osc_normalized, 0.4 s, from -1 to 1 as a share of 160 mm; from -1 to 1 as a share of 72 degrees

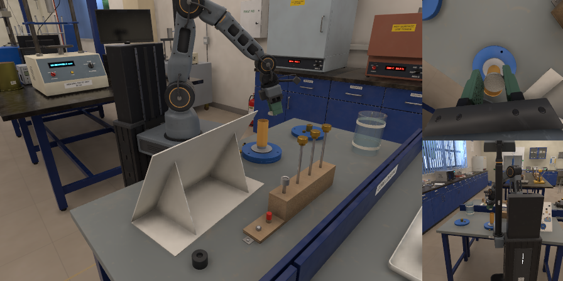R 360 225 1028, 22 16 -96, 62 -79 1, 35. Base. Camera 726 -755 1334, -53 75 -39, 83 56 -3

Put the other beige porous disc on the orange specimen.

[-0.175, -0.064, -0.118, -0.001, 0.000, 0.008, 0.34, 0.000, 0.000, 0.000]
